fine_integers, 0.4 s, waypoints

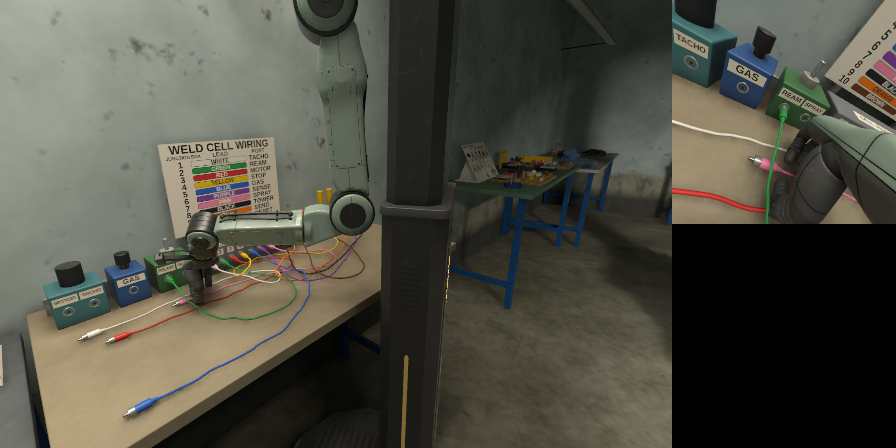R 467 77 -1, 3 7 -100, 79 -62 -2, 13, tips 23 33 129, 23 79 131, 8 53 89, -13 48 80. Base. Camera -198 664 458, 36 -88 -30, -93 -37 -3
46729,7651,-143,-27810,-13530,-834,1350,2270,3328,12891,2333,7910,13084,835,5266,8937,-1347,4845,7980,0,0,0

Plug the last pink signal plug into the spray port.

47891,9992,-227,-27933,-12904,-1856,1329,2266,3322,12892,2331,7906,13091,836,5249,8866,-1345,4881,7971,3,0,0
